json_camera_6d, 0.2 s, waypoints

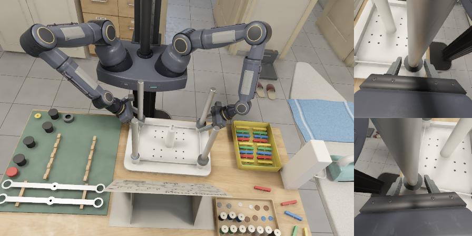R -178 1 1221, 59 35 73, 24 78 -57, 60. L 121 29 1246, -79 36 50, 1 -80 60, 60. Base. Camera 1061, 13 -60 -79
{"right": {"position": [-0.178, 0.001, 1.221], "rotation": [0.769, -0.513, -0.381, 0.240, 0.785, -0.571], "gripper": 0.060}, "left": {"position": [0.121, 0.029, 1.246], "rotation": [-0.615, -0.483, -0.623, 0.012, -0.796, 0.605], "gripper": 0.060}, "base": [0.000, 0.000, 0.000]}

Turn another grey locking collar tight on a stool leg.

{"right": {"position": [-0.177, 0.000, 1.221], "rotation": [0.529, -0.829, -0.181, 0.769, 0.559, -0.309], "gripper": 0.046}, "left": {"position": [0.122, 0.029, 1.248], "rotation": [-0.487, -0.147, -0.861, -0.568, -0.695, 0.440], "gripper": 0.046}, "base": [0.001, -0.001, 0.001]}
